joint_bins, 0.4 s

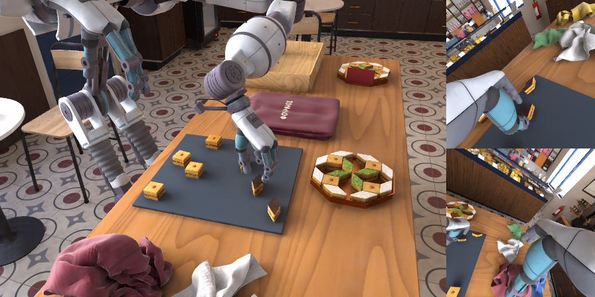R joints 25 109 11 127 -93 60 -134, 573 -391 406, 0 0 -100, 100 0 0, 119, tips 21 -14 152, 30 130 154, 6 130 155. L joints 106 21 -103 105 40 -75 93, 693 -102 69, 1 -1 -100, -100 6 -1, 21, tips 21 -29 153, 23 -87 155, 9 -54 93. Torso joints 479. Base. Camera 1122 -764 652, -53 65 -54, 79 61 -5

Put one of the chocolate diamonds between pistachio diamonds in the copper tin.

130 128 128 128 128 129 128 255 128 128 128 128 128 128 128 128 128 124 126 123 124 120 129 134 34 128 125 128 128 133 128 128 128 128 127 128 128 128
